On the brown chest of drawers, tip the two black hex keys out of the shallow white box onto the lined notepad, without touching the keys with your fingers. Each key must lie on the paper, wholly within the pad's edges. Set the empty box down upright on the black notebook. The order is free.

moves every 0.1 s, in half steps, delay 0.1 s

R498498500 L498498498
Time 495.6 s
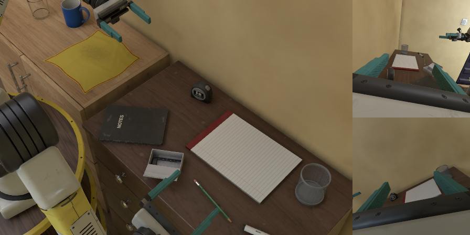C549 R504723390564507576571531437110e429642368 L457734549567507426426508433110e373661558

L502504487502504502500
L511514470509510504500
L521526447513518506500
L527534428518524509500
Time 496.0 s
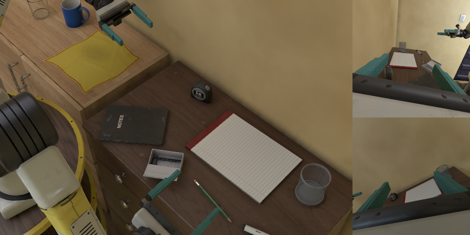C549 R504723390564507576571532437110e429642368 L459737544563512423422509438110e375661557

L533540413522528510500
L535544404526530511500
L535548400529532513500
L535550400528532511500
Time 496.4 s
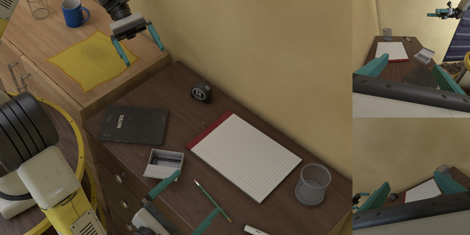C549 R505723390564507576571532437110e429642368 L467746525544530415410511458110e387660551

L535550400526530511500
L533548401526530511500
L531546401528530509500
L529548401530530509500
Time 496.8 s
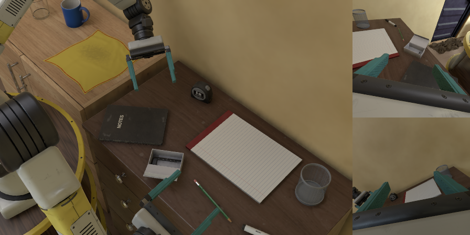C549 R505723390564507576571532437110e429642368 L475757503520550416402509483110e402660540

L529548403530530509500
L527548404528528507500
R496498501 L523542413525526506500
L517536426523520504500
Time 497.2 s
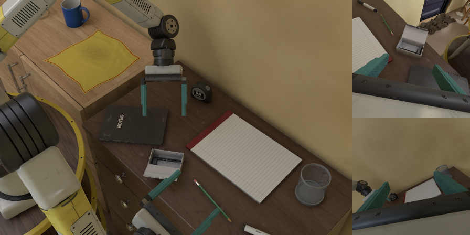C549 R505723390564507576571532437110e429642368 L482768481498567426400504507110e417663523

L512526445517514503500
L509518460513510502500
L504510479506506501500
L499502492
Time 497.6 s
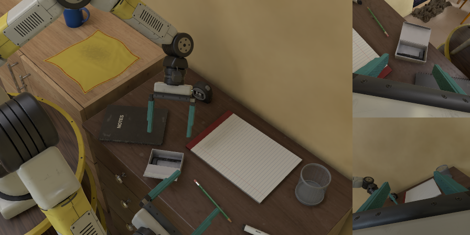C549 R504723390564507576571532437110e429642368 L485774470489575435402500518110e425665510

L498498500
hold
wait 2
L496498501
L494496501
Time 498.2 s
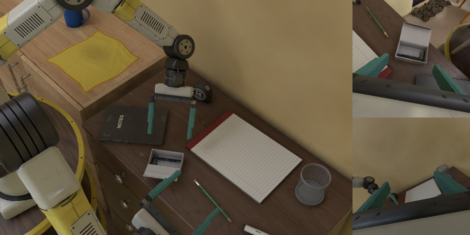C549 R504723390564507576571532437110e429642368 L485774470488575435402500518110e425666509

hold
hold
L498502498
L496516487502502500500
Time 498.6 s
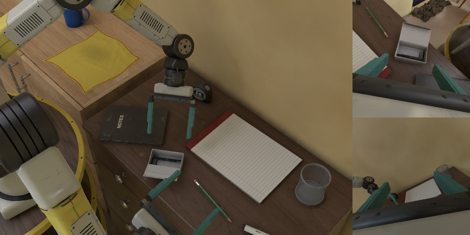C549 R504723390564507576571532437110e429642368 L485774470489575435402500518110e425665509

L493530475
L492540467
L490544467500500500500
L490538469
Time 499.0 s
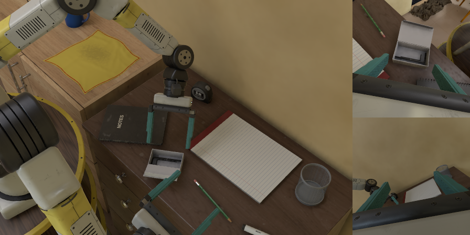C549 R504723390564507576571532437110e429642368 L484781464488576436402500519110e427668507

L493530473
L494522481
L496514489
hold
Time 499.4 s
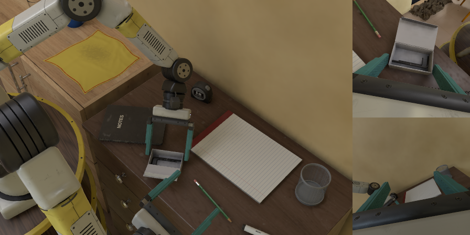C549 R504723390564507576571532437110e429642368 L483787459488576436402500519110e430672505

L496500499
L498498500500500500493
L498498500
hold
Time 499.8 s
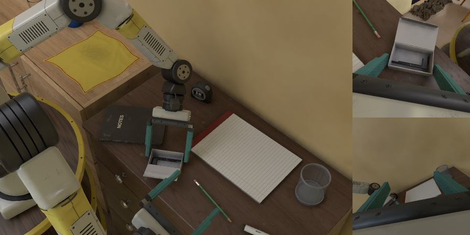C549 R504723390564507576571532437110e429642368 L483788459488576436402500519110e430672505

hold
L498498500500500500493
hold
L498498500500500500493
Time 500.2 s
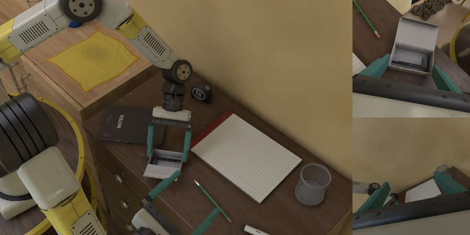C549 R504723390564507576571532437110e429642368 L483788459487576436402500519100e430672505

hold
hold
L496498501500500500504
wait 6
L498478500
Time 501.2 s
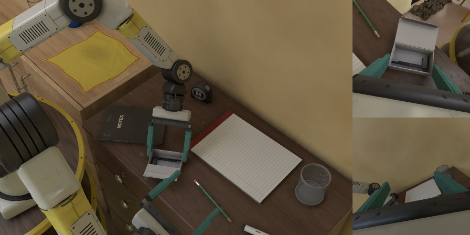C549 R504723390564507576571532437110e429642368 L483788459487576436402499519099e430672505

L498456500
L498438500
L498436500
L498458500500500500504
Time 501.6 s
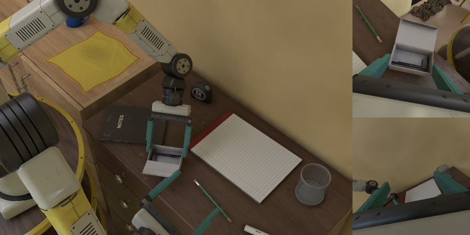C549 R504723390564507576571532437110e429642368 L483780459488576436402499519100e427667504

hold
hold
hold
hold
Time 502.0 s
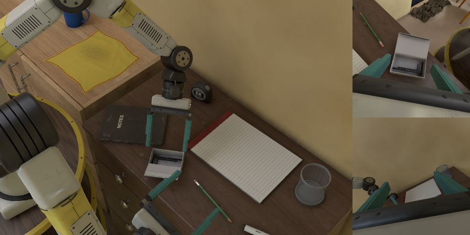C549 R504723390564507576571532437110e429642368 L483775459487576436402499519100e426664504

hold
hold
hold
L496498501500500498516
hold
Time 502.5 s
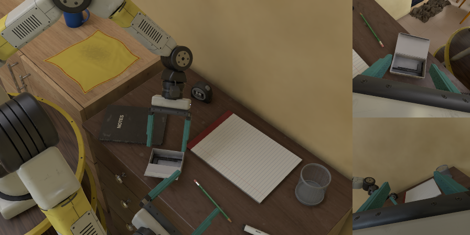C549 R504723390564507576571532437110e429642368 L483775459487576436402499519094e426664504

L498498500500500500500
hold
hold
hold
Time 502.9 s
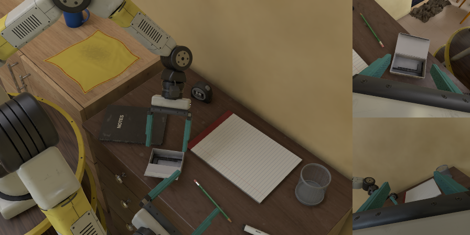C549 R504723390564507576571532437110e429642368 L483775459488576436402500519110e426664504

hold
hold
L498514500
L498530502
L499538504498498498500
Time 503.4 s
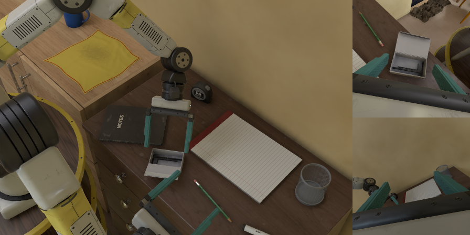C549 R504723390564507576571532437110e429642368 L483777459487576436402500519110e426665504

L501538504
L499534504500498500500
L498528502
L498520502
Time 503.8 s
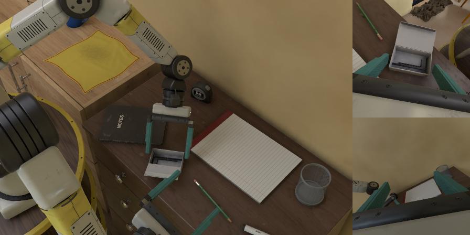C549 R504723390564507576571532437110e429642368 L483785459489576436402500517110e429670506

L498512502
L498506500
hold
hold
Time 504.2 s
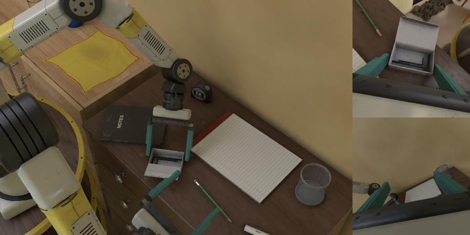C549 R504723390564507576571532437110e429642368 L484788459489576436402500517110e430673506

L496498501500500500493
hold
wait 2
L498498500500500498493
hold
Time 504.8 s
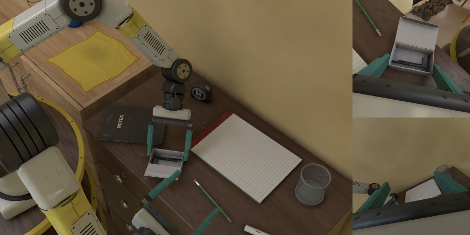C549 R504723390564507576571532437110e429642368 L483788460489576436402500517103e430672506

L498498500500500500493
hold
hold
L496498501500500500504
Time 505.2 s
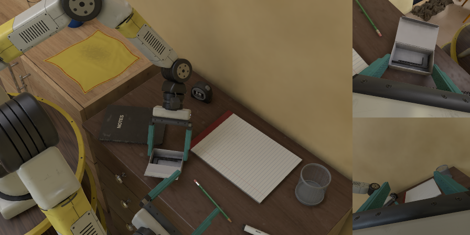C549 R504723390564507576571532437110e429642368 L483788459489576436402500517099e430672506

Le502502491
L498498500
hold
hold
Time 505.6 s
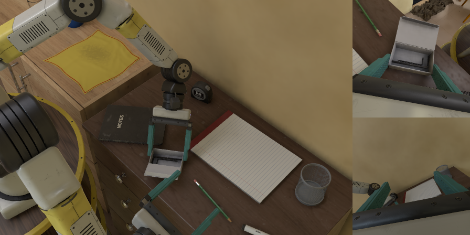C549 R504723390564507576571532437110e429642368 L483788460489576436402500517099e430672505

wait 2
L498476500
L498454500
L496440501
L496438501
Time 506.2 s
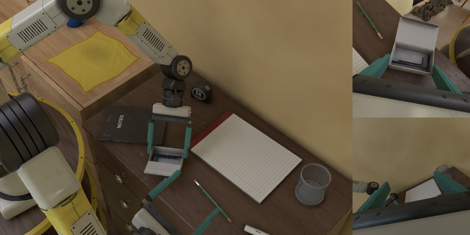C549 R504723390564507576571532437110e429642368 L483783459489576436401500517099e429669505

L498458500
hold
hold
hold
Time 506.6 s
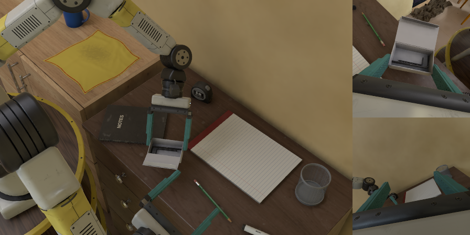C549 R504723390564507576571532437110e429642368 L483775460489576436402500517099e425664504

L506484501498502488500
L516470501496504476500
L527460503496506466500
L538458505496508458500
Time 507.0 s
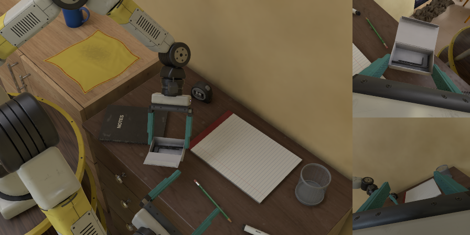C549 R504723390564507576571532437110e429642368 L485772460494576435402509519099e423662506

L552456507501510451500
L561458509504510446500
L567464512510510445500
L572468513515508447500
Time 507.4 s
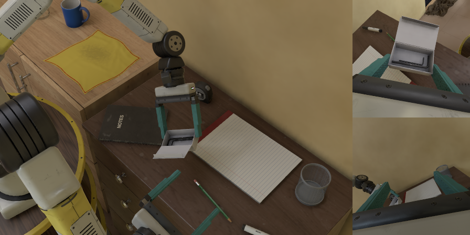C549 R504723390564507576571532437110e429642368 L497763461516574435413542526099e418657511

L573474511521508447500
L572480513525508449500
L570486514530508452500
L568492516534506455500
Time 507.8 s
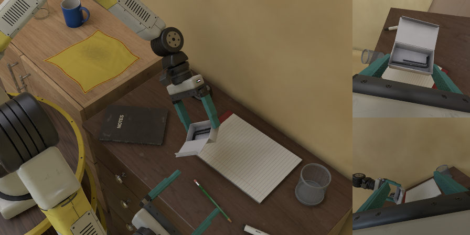C549 R504723390564507576571532437110e429642368 L513758464541572444437567540099e415656514

L566496514539506458500
L562498515544506462500
L556502516547506467500
L550506515550504473500
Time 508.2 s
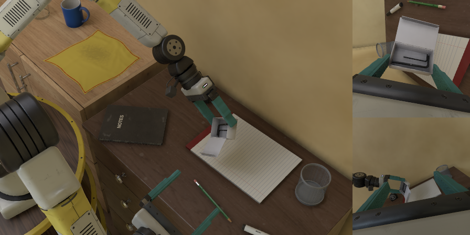C549 R504723390564507576571532437110e429642368 L528757467560570462462567563099e418657512

L543506512553504478500
L535506512556504484500
L523506512557504490500
L512504512555504492500
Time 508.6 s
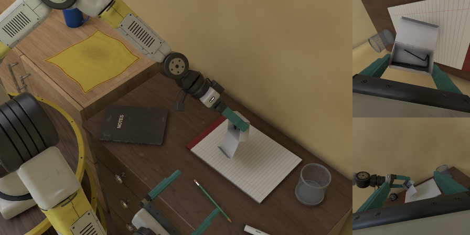C549 R504723390564507576571532437110e429642368 L538759470571569486475543586099e422656493

L506500511550502497500
L499500508541502501500
L497498505531502502500
L497498505521500502500
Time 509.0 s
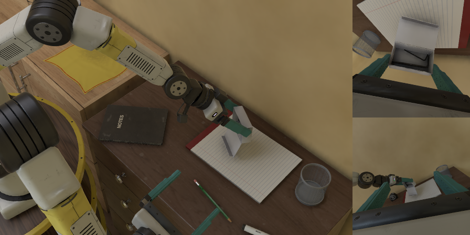C549 R504723390564507576571532437110e429642368 L540760472572568509479510597099e422658462

L498496502512498500500
L496498501
L496498501500500500500
hold
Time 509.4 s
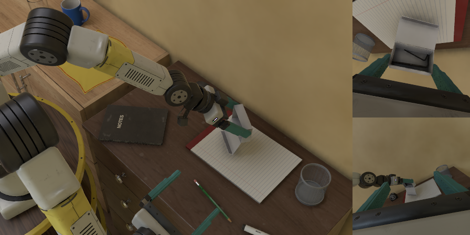C549 R504723390564507576571532437110e429642369 L540760473572568516479500598099e420661451

hold
L500498500502500489500
L502496500506500477500
L500498502508500468500
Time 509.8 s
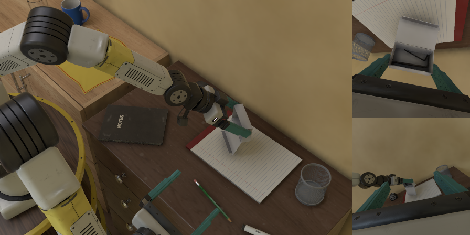C549 R504723390564507576571532437110e429642368 L540760473573566516479500598099e421661452

L500500502508500464500e518514523
L502504502508500464500
L502504500506500466500
L500502498505502473500
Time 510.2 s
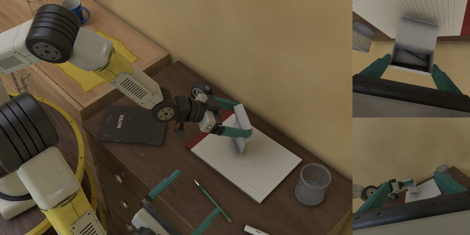C549 R504723390564507576571532437110e429642368 L541760473587545520478499598099e424663456

L498498500506502475500
L498498500504500479500
L500498500505498481500
L500498502505500481500
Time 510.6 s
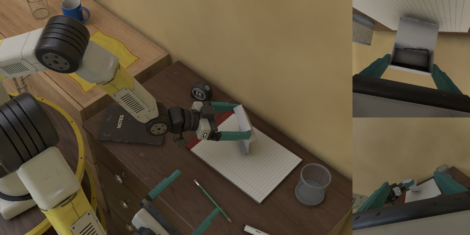C549 R504723390564507576571532437110e429642368 L542761473594527520479500598099e427670454

L498498500503500483500
L498498500501500486500
L498498498502500487500
L498498500502500491500
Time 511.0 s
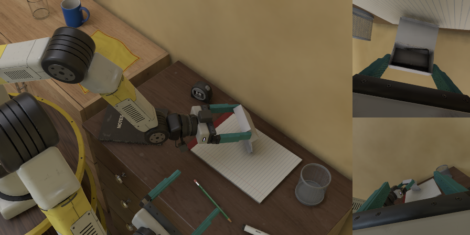C549 R504723390564507576571532437110e429642369 L542761473597515521479500598099e430676452

L498498500503500493500
hold
hold
hold
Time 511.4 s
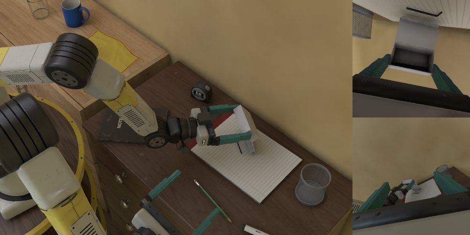C549 R504723390564507576571532437110e429642369 L542761473597510521479500598099e431679451

hold
L496498501
hold
hold
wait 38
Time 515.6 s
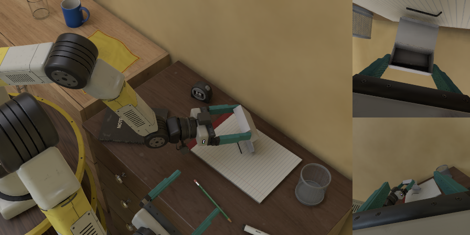C549 R504723390564507576571532437110e429642368 L542761473597510521479500598099e431679451

hold
hold
hold
hold
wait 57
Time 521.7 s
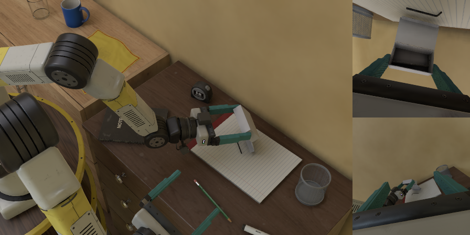C549 R504723390564507576571532437110e429642368 L542761473597510521479500598099e431679451

hold
hold
hold
hold
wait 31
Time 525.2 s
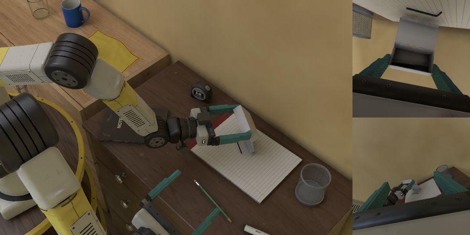C549 R504723390564507576571532437110e429642368 L542761473597510521479500598099e431679451

hold
hold
hold
hold
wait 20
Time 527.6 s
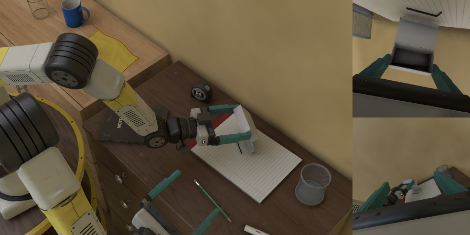C549 R504723390564507576571532437110e429642368 L542761473597510521479500598099e431679451

hold
hold
hold
hold
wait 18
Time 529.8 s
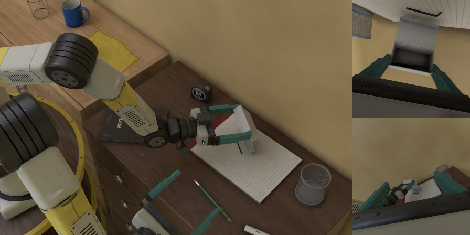C549 R504723390564507576571532437110e429642368 L542761473597510521479500598099e431679451

hold
hold
hold
hold
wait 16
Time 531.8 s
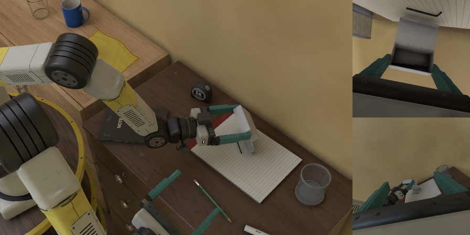C549 R504723390564507576571532437110e429642368 L542761473597510521479500598099e431679451

hold
hold
hold
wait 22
L507496493500500498500
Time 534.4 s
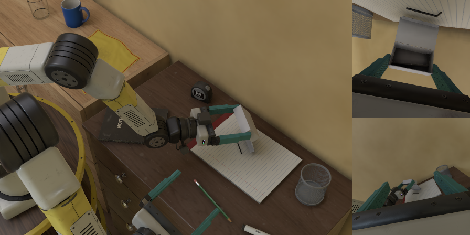C549 R504723390564507576571532437110e429642368 L542761473597510521479500598099e431679451

L519494480501500494500
L533494468500500490500
L541494458502500487500
L543498456503500485500
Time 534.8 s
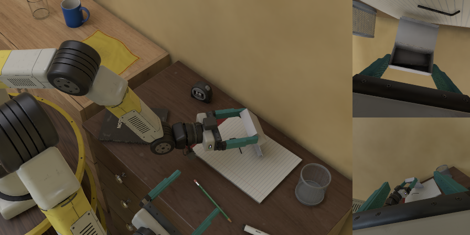C549 R504723390564507576571532437110e429642368 L548761468598505521479500598099e432683449

L541502458503500485500
L532502466502500489500
L524498475501500492500
L514498485
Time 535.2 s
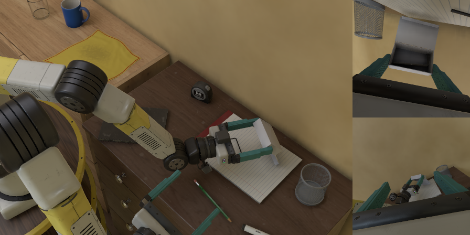C549 R505723390564507576571532437110e429642369 L557761459597496522478500598099e434695446

L505498493502502498500
L500498498
hold
hold
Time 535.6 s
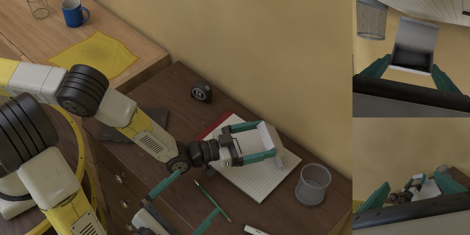C549 R504723390564507576571532437110e429642369 L558761458598494521479500598099e435698445

L498498500500500498509
hold
hold
L496496501
L496496501500500500509
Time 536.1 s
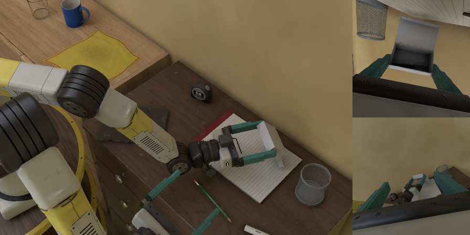C549 R504723390564507576571532437110e429642369 L558762458598493521479500598099e435699445

hold
L498498500500500500509
hold
hold
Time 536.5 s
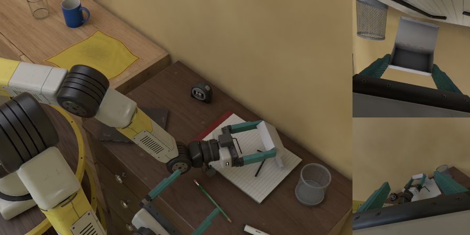C549 R504723390564507576571532437110e429642369 L558761458598493521479500598099e435698445

L496478501498500509507
L494462501493500520500
L490460502485502527500
L485468505473506529500
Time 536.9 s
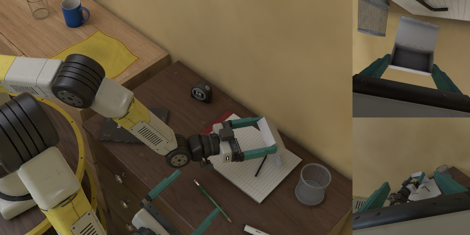C549 R504723390564507576571532437110e429642369 L558757458598503521479502598099e433691446

L477476508461508532500
L469482508453506531500
L461486511449504530500
L453490513449502530500
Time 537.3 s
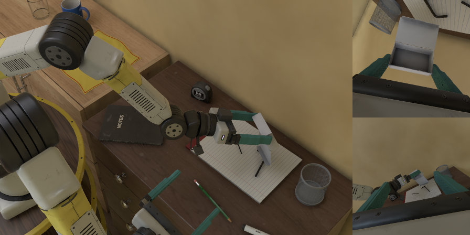C549 R504723390564507576571532437110e429642369 L553752459595530511480527594099e428670458

L444492518449498532500
L437496522449496534500
L427500525449492534500
L420502529451490533500
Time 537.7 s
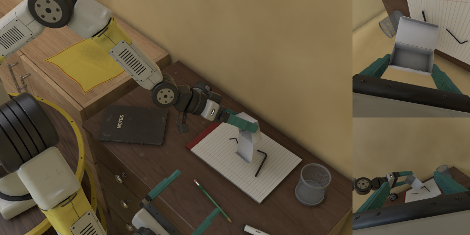C549 R504723390564507576571532437110e429642368 L540751463585553497468555578099e422655478

L408504533453486533500
L401508538453482533500
L394510542453478533500
L388514545455476531500
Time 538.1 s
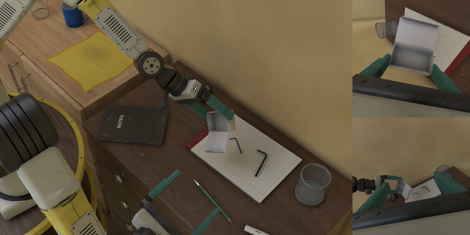C549 R504723390564507576571532437110e429642368 L520752470571569485446567550099e412646497

L387518547456476528500
L387524547456474528500
L388528545456472526500
L390532544458472524500
